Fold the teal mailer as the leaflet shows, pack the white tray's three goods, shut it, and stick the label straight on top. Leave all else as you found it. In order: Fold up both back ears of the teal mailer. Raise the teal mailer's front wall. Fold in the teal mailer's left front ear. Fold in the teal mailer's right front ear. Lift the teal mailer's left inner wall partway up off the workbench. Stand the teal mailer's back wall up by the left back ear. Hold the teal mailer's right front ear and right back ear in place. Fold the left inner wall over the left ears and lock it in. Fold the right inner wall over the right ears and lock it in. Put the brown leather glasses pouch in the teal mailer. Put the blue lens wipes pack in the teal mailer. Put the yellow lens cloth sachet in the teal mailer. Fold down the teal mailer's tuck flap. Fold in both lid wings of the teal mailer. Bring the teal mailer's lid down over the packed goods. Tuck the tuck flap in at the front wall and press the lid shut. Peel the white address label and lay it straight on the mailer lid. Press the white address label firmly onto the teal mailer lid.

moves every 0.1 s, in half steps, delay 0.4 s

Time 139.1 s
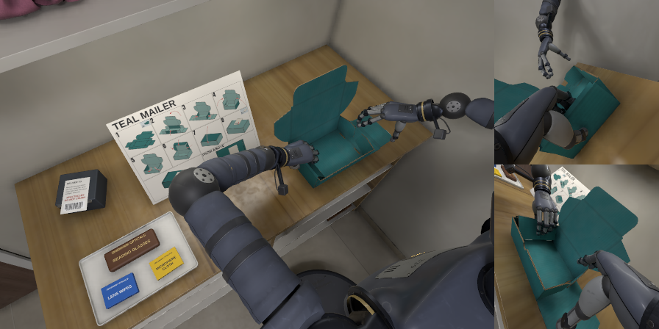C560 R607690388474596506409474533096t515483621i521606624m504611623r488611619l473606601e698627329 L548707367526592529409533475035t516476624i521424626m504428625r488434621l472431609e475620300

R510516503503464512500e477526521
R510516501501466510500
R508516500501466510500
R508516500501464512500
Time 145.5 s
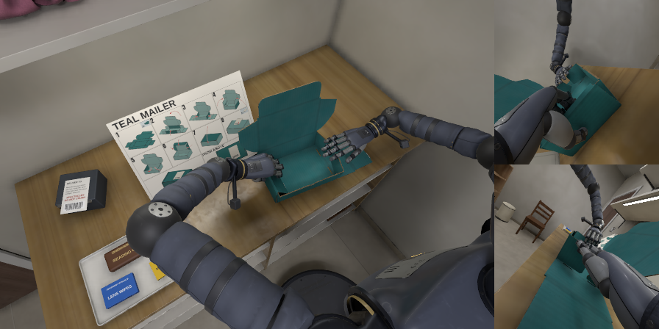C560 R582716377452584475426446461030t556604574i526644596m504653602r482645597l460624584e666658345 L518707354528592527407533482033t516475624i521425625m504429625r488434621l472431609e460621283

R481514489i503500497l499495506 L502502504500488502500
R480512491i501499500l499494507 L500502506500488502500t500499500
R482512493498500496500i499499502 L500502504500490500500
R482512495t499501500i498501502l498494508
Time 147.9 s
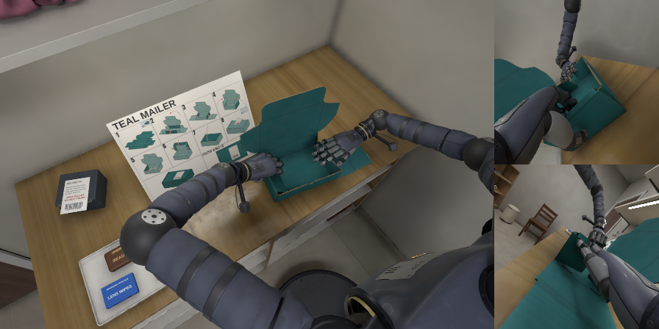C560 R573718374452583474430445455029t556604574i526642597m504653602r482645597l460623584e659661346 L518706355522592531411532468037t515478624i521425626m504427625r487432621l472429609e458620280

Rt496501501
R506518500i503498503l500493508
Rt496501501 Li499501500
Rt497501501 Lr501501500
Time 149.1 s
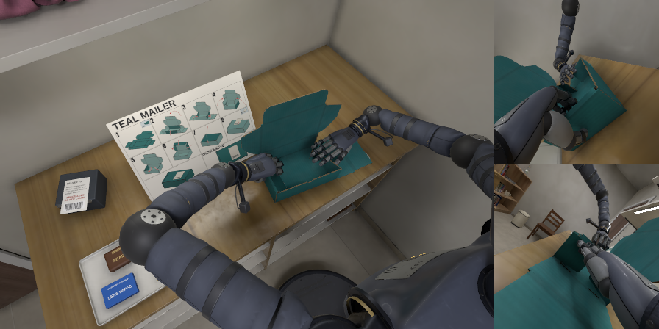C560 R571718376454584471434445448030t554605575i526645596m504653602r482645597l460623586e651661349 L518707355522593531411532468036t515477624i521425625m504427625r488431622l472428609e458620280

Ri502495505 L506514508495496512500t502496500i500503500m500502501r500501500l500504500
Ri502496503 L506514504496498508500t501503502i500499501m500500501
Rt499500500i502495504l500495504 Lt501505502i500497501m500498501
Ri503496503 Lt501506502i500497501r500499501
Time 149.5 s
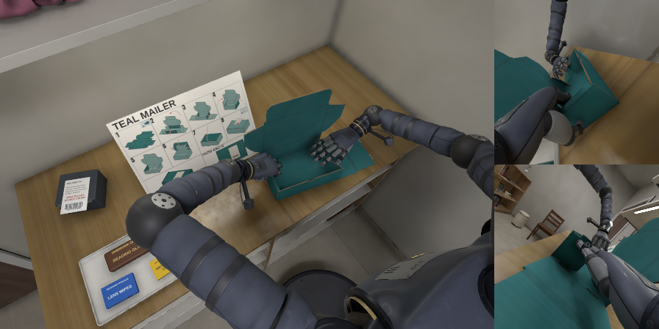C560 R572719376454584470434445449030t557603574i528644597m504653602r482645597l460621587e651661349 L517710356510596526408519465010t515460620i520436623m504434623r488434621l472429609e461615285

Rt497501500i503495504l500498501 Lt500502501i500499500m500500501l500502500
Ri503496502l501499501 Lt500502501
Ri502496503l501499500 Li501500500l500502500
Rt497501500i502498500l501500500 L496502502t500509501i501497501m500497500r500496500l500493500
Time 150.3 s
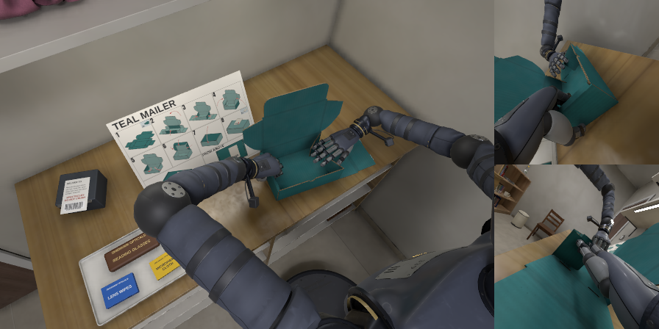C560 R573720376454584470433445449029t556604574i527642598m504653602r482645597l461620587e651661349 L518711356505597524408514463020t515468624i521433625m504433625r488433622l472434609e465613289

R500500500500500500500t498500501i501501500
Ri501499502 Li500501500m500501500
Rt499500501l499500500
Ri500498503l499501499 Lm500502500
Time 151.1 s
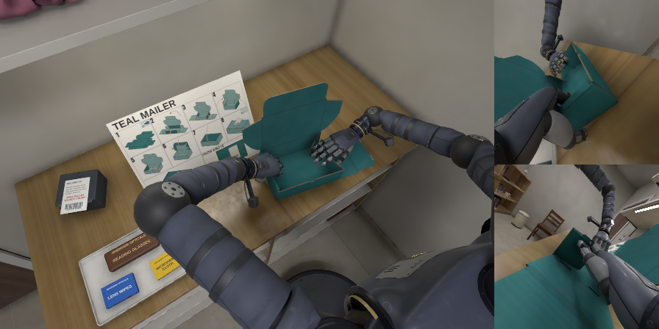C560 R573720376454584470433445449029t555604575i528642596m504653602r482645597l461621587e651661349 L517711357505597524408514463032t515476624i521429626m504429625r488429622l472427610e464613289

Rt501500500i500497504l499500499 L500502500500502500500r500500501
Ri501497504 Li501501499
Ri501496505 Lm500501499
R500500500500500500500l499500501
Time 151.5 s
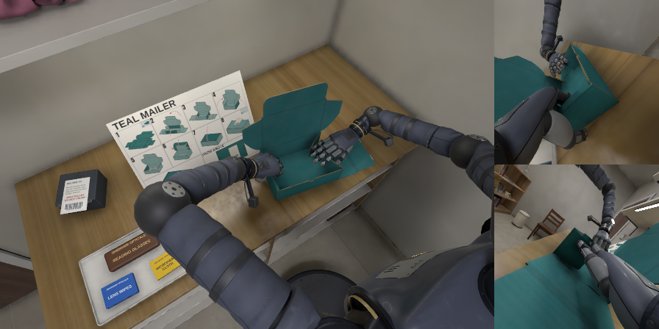C560 R573720376455584470433446449029t554604575i526644596m504653602r482645597l461623585e651661349 L517711357505597524408514464031t515476624i521430626m504430625r488430621l472427610e464613289

Ri501495506 Li500501500
Rl500500501
R500504500l500500499 Lm499501500
hold
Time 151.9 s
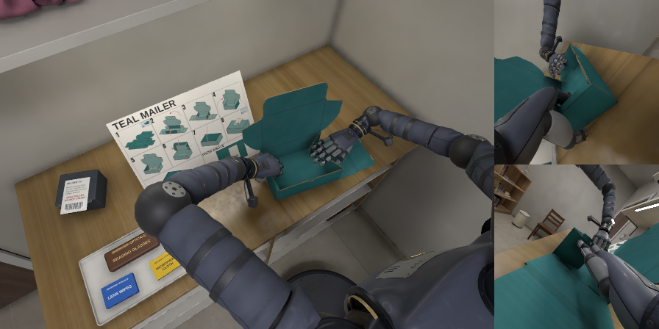C560 R573720376455584470433446449030t555604575i527645594m504653602r482645597l460623585e650661349 L517712357505597524408514464031t515476624i522430625m504430625r488430622l472427610e465613289

Ri500497504
R500506500t500500499 Li499501500m500501500
R502512498504500496500i500497503 L500500500
R502516496504500494500i500494506
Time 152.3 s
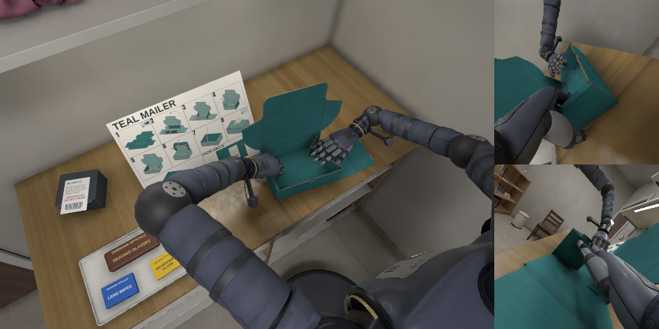C560 R573720376454584469433445450029t555604575i527643597m504653602r482645597l460623586e650662349 L517712357505597524408514464031t515476624i521430625m504430625r488430622l472427610e465613289

R502516496504500494500 Lm501501500
Rt502499500i501495505l499502496
Ri502496505
R502512498t503499501i502495505l499502495
Rt503499501i502495506 Lm500501500
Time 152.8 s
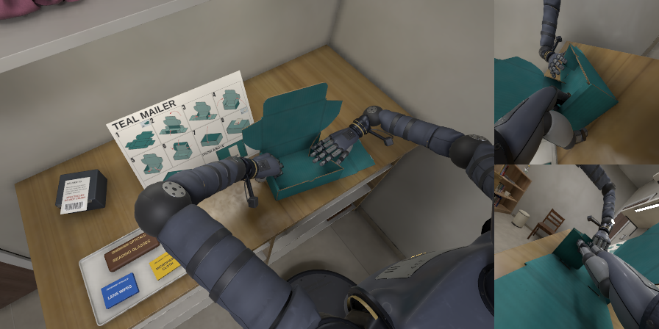C560 R573720376455584470433446449030t555604574i526644596m504653602r482645597l460621587e651661349 L518712356505597524408514464031t515476624i521430625m503430625r488430622l472427610e465613290

Rt501499501l500502496
Rt497501500i502494507l500502496 L502500500i501501500
Rt497501500i503494507l500500499
Ri503494508
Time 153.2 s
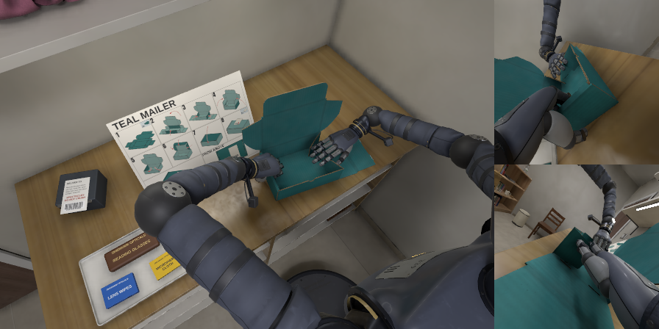C560 R573720376456585471432447449031t557603574i526645595m504653602r482645597l460623586e651661349 L518712357505597524408514464031t515476624i521430625m504430625r488430622l472427610e465613290

Rt498501500i503493508l499499501
Rt497501500l499500501
Ri503491510l499500502 Lt500499500r500503500l500501500
L498500500500500502500t500495500r500506500l500505500
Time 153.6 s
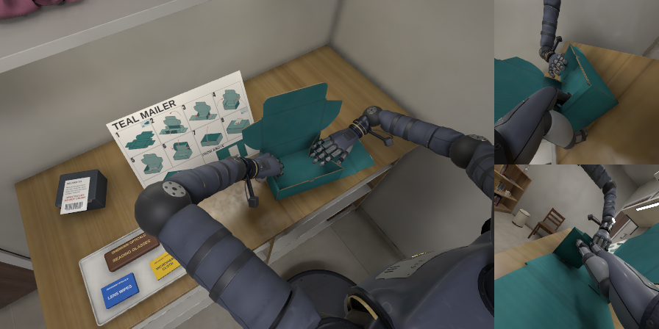C560 R573720376456585470432447449031t557603574i526645595m504653602r482645597l460624582e651661349 L518711356505597524408514464031t515476624i521430625m504430625r488430622l472427610e465613290

Rt498501500 L496500500500500504500
Rt498501500 L494500498500500504500i499500500r500501499l500505500
Ri503492509l500499501 L494500498498500504500t500496500r500500499l500506500
Rt499500500 L492498500t500496500l500506500
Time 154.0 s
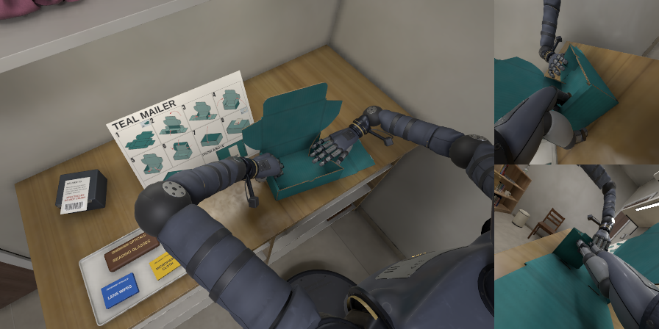C560 R573720376455584470432447449030t555604574i526644596m504653602r482645597l460624583e651661349 L518711356505597524408514464031t515476624i522430625m504430625r488430622l472427610e465613290

Rl500499501 L492498500l500501500
Ri503492508 L492498500t500496500
Rt499501500 L490498499t499496500
Rt498501500i503492508l500500501
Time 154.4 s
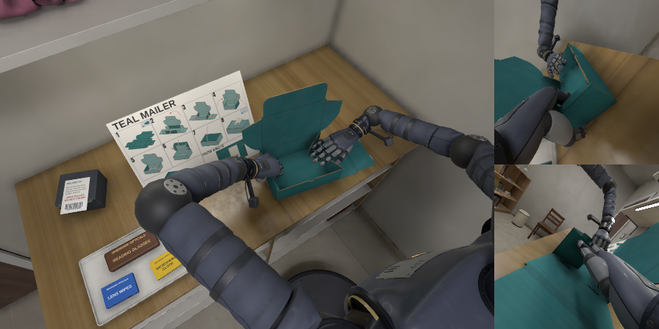C560 R573720376455584470432446449030t555604575i527645596m504653602r482645597l460623584e651661349 L517711356502597523407511464026t515471624i521430625m504430625r487431622l472433610e465611290

Rt499501500i503492508 L494498502t500496500m500501500
Rt500500499l500499501 L494496502t500496500
Rl500499500
Rt497501500l500500499 L496498502t500497500
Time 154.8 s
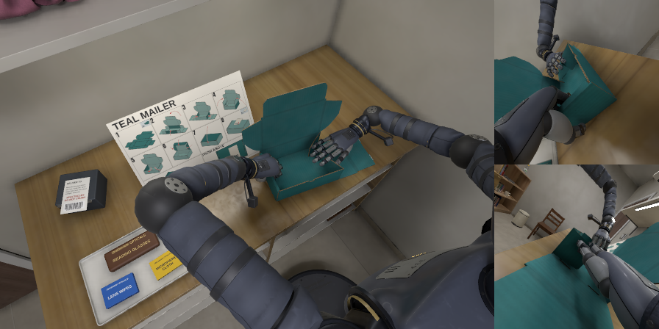C560 R573720376455584470432446449029t555604575i527643597m504653602r482645597l460623585e651661349 L516711355502597523407510465021t515466624i521430626m504430626r487431622l473433610e465610290

Rt499500500l500499501 L496498502t500497500
Rt495502501i502493508l500500501 Lt500496500
Rt500500501 Lt501491497i500506499m500504499
Ri502493507 Lt503477489i500515496m500509497r500504499l500503499
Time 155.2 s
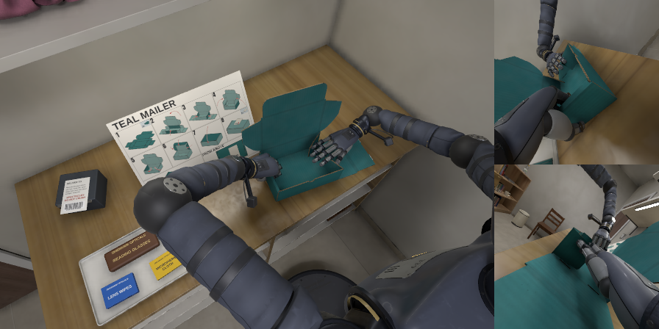C560 R573720376455584470432446450029t555604574i527642598m504653602r482645597l460623585e651661349 L516711355502597523407510465017t515462624i521429626m504430626r487431622l472433610e465610290

Rt501499500i502493508 Lt505465479i500522493m500513495r500507498
Rl499500500 L498496502502498498500t505465479l500504499
Ri502494507 L502496502502498496500i499518493r501506498l500505499
Rt499500500 Lt505469481i499517494
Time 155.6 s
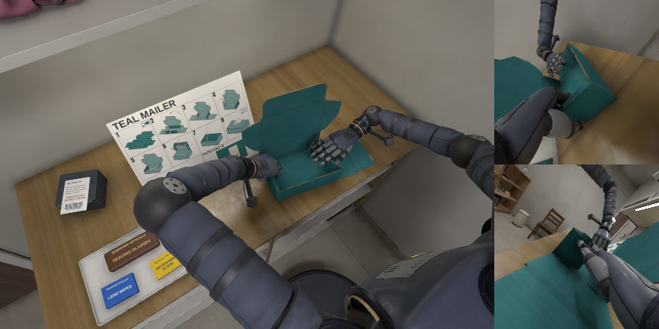C560 R573720376455584470432446449029t554604574i527644597m504653602r482645597l460623585e651661349 L516711355502597523407510465015t515460625i521430626m504430626r487431622l472433610e465610290

Rt500501500 L502498502
Rl500501499 Lr500505499
Ri502491509 Li499516494
hold
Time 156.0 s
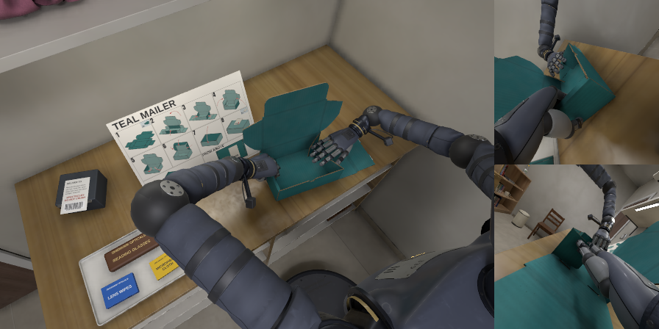C560 R572720376455584470433446449031t556604574i527645595m504653602r482645597l460623586e651661349 L515710355503597524407511464004t515454622i521436624m504435624r487434621l473433609e464610289

hold
R502506496l500499500
R504494496
R504484498i502494506l499500499
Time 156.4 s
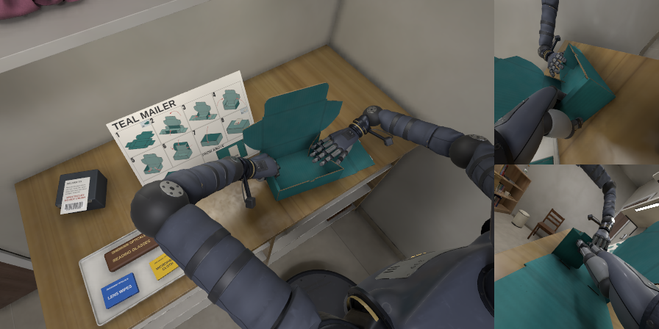C560 R572720376455584470433446449030t556604574i527644596m504653602r482645597l460623585e651661349 L515710355503597524407511465004t515454622i521436624m504435624r488434621l473433609e464610289

R504478500l499500499 Lr500506498
R512476497502508498500i500497503l499499500
R527480489500518498500l500499501
R537484486496522500500i500501499
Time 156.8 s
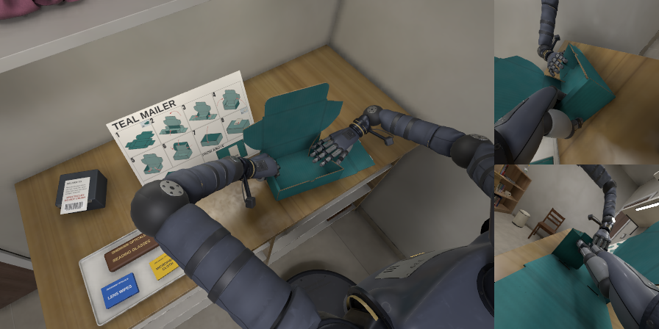C560 R573719376456585470432447449028t556604575i527640600m504653602r482645597l460622586e652661349 L515710355503597523407511465004t515454622i521436624m504435624r488434621l473433609e464610289

R537484486496522500500i500503497l500501500
R525490489498516500500i499507493 Lt505470482i499517494m501508497
R510496495500508500500i499506494
Lt503472483i499520492r501504499
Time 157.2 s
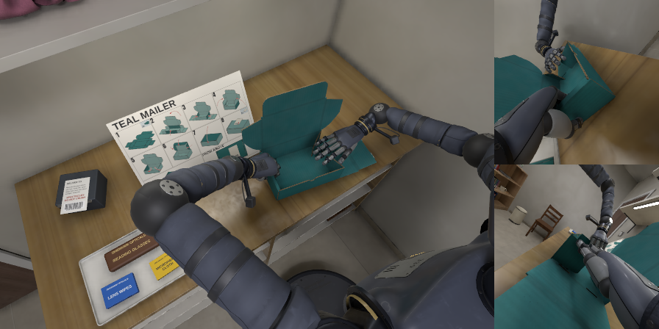C560 R576715375456586474428448453026t555604574i528636604m504653602r482645597l460622585e661659347 L515710356503597524407512465003t515454622i521436624m504435624r487435621l473434609e464610289

hold
hold
hold
R494484506507502484500e503472514 L500500500
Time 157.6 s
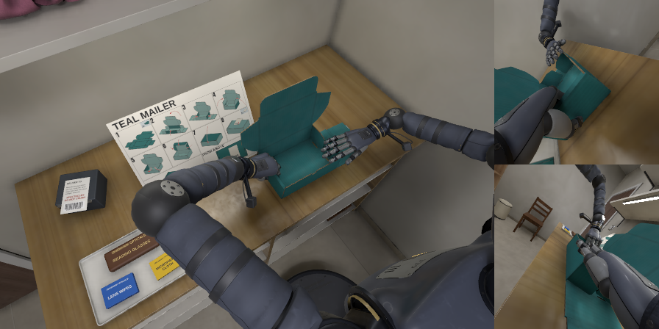C560 R581713373453585478423448463029t555604574i527642599m504653602r482645597l460623585e671657343 L515710356503597524407512464003t517452622i520434625m504435624r487437620l473437609e464610289

R487468511512502471500e505450524 L500504500
R485460515514504465500 Lt502472484
R487464513514504463500 L500504500l500499501
R487462513516504465500 L500502500
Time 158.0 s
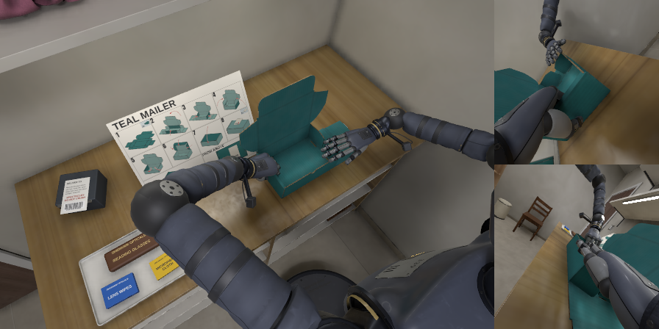C560 R581713373453585478423448463029t555604574i527643597m504653602r482645597l460623585e671657343 L515710356503597523407512464003t517453622i519434624m504436624r488437621l473437608e464610289

R485462513516504465500 L500504500
R485464513514504465500
R485464513514504465500
R485466513514504465500 Lt501473483i501521492r500504499l500499500
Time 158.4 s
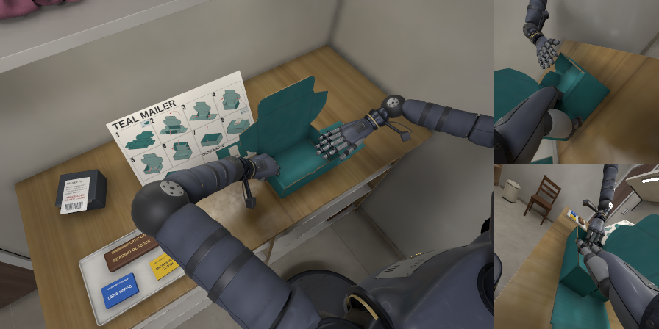C560 R579706376475596487412472461029t555604574i527643597m504653602r482645597l460623585e671646348 L515711356503597524407512464003t517452622i519434624m504436624r488437621l473437609e464611289

R485468511514502465500e456456528
R485474511514502465500
R485482509514504467500
R484502505511504473500 Lt500473484l500501500
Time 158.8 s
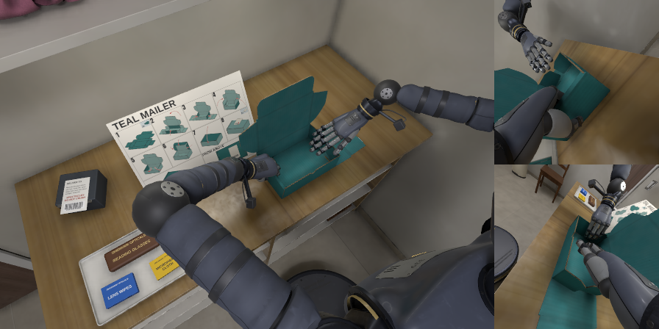C560 R577698380501600499407501462029t555604574i527643597m504653602r482645597l460623585e665637354 L515712356503597524407512464003t517452622i519434624m504436624r488437621l473436609e464612289

R480526501509502482500
R478562493504500492500
R479586489
R486572491e478530499
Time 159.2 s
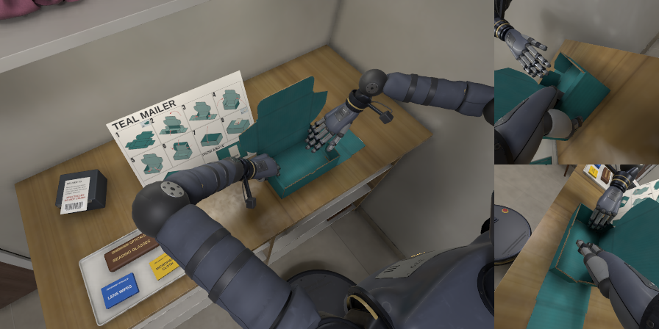C560 R575693383527596509410529466029t555604574i527643597m504653602r482645597l460623585e655629360 L515712356503597524408512464003t517452622i521434625m505436624r488438621l473435609e464612289

R496542498500500500500
R506528500
R512528503 Lt499474484r501505499l500499500
R518536505
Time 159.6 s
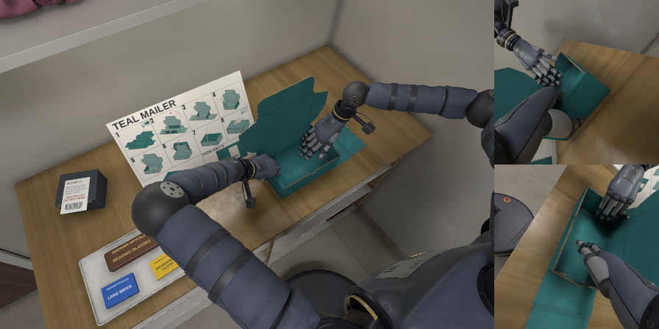C560 R571704382536593513413538468029t555604574i527643597m504653602r482645597l460623585e647633361 L515712356503597524408512464003t517453622i521434625m505436624r488438621l473436609e464612289

R520544505
R516538503m499496505
Rm499492511r500499502
R508526498m498490513r500499502
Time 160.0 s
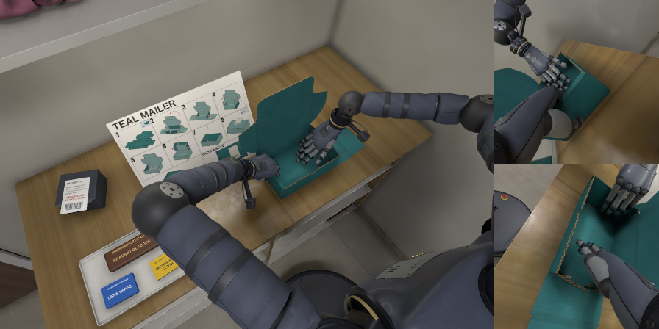C560 R571711382534593513412536468031t555604574i527643597m504657598r482645597l460623585e646636360 L515712355503597524408512464003t517453622i521434625m505436624r488438621l473436609e464612289

Rm498488515
Ri499497503m498488516r500497503 L502500502500502500500t498476487i499518494m500506498r500505498l500501500
Ri499497504m498486518 L502500500504500506500t497482491i499515496m500504499r500504498
Rm498484519r500497503 L502500500509498515500t496486493i500513496m500503499
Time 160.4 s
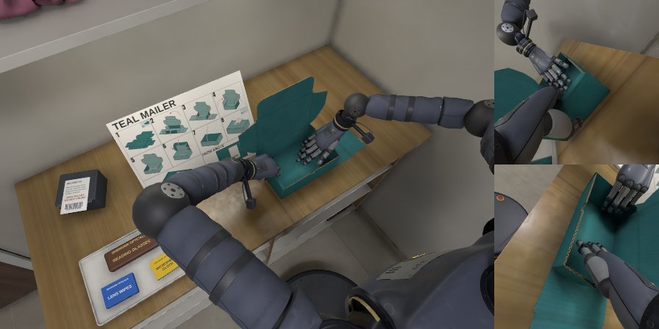C560 R573714383529595512410531468034t555604574i527645595m505661591r482647595l460623585e649638359 L515712355503597524408512464003t516453622i521434624m505436624r488438621l473435609e464612289

Ri500497503m498486517r500497503 L502500500511496519500t496488494i500512496r500503499l500499500
Ri500498502m498485517r500497504 L502500500511496519500t496490495m500502499r500502499
L502502500517494521500t496491496i500510497
Ri500498503m498485517 L500504500523492525500i500509498m500501500l499500500
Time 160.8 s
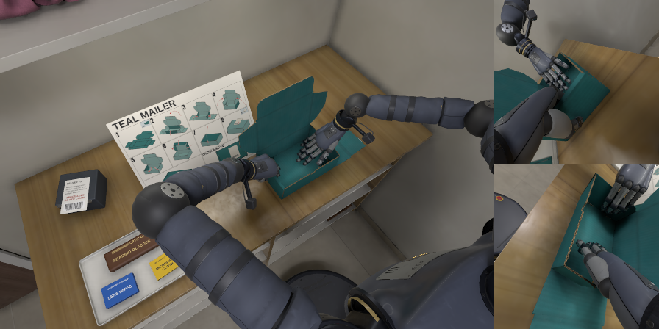C560 R573714383528595512410530468033t555604574i527644595m505661592r482646596l460623585e650639359 L515712355501597525407511464003t516453622i520434625m504436624r488438621l473436609e464611289

Rm498483518 L500504502525490527500t497491496i501508498
Ri500497503m498482519 L500506502527490527500r501501500l500501500
Rm498480520 L500508504527490527500t498491497e494540498
Rm498480521r501498502 L500510504527490525500t499492497e488558491
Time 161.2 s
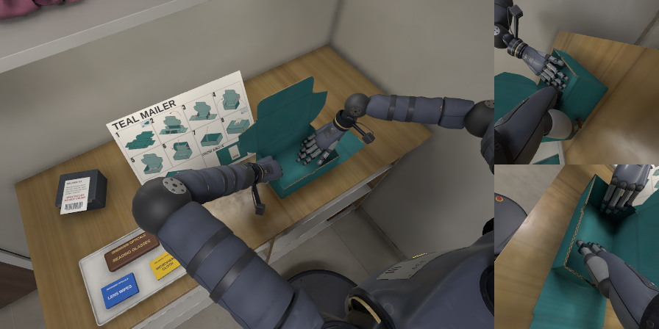C560 R572714383527596512410530468033t555604574i527644596m505660594r482645597l460623585e650639359 L516711355486593534408501461005t515455622i520435624m504436624r487439621l473435609e465608289

Ri501498501m498479521 L498514504523490523500i499507498r500502499e492564492
Ri501499501m499479521 L496518504519490519500e494562492
Ri501499501m499478522r502500501 L494518502513494513500t498489496l500501500e496550492
Ri501500501m499477522r502500500 Lt501486494i499506499m500502499r499500500
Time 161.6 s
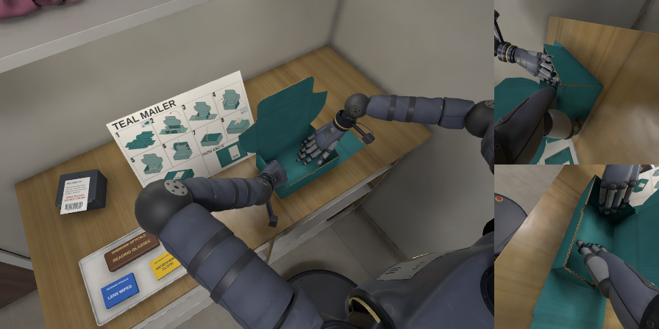C560 R572714383527596512410530468032t555604574i526643598m504659595r482644598l460623585e649639359 L516711355466580549412491453005t514455623i522435624m504435625r488438621l473436609e465612290

Rm499476523
Rm499475524
Rm499475524 Lt501488495i500505499
Ri500500499m499474524 L494522504t500491497i500504499m500501500
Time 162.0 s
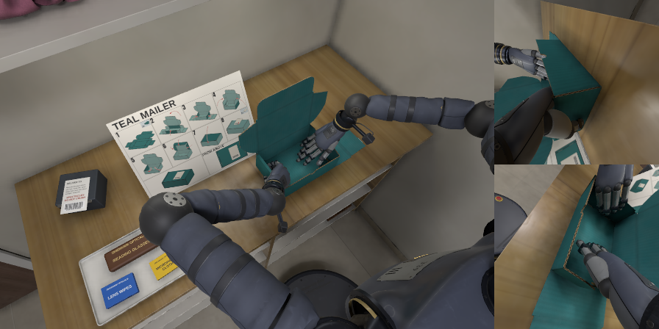C560 R572714382527596512410530468031t555604574i527642598m504658595r482644599l460623585e649639359 L516711355454570555417488446006t515456623i521436624m504436625r488438621l473436609e464621289

Rm499473525r501502498 L494524504t500493498i500503500r501500500e495534490
Ri500501498m499472525r501502497 L492524502t500495498i500502500m499500500e495538488
Rr502502496 Lt500495498i500501500
Ri500501499m499471525r501502497 Lt500496499m500499500r500499500
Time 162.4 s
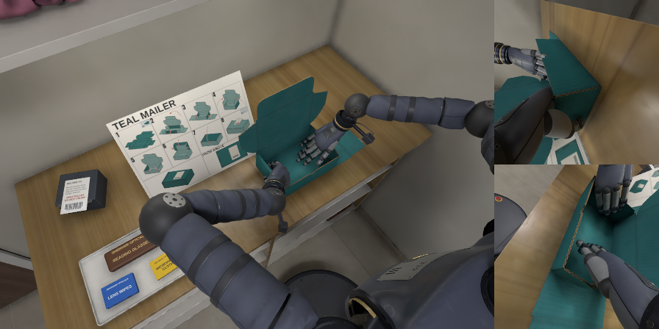C560 R572713382527596512410529468031t555604574i527642599m504657597r482643601l460623585e649639359 L516711355454570554417487445005t516456623i521436625m504436625r487438621l473437609e464621289

Rr501502496 Lt499497499i500501500
Rm500470526r500502495
Rr500503494
Rr500504493 L492522502t499497499i500501500r500499500
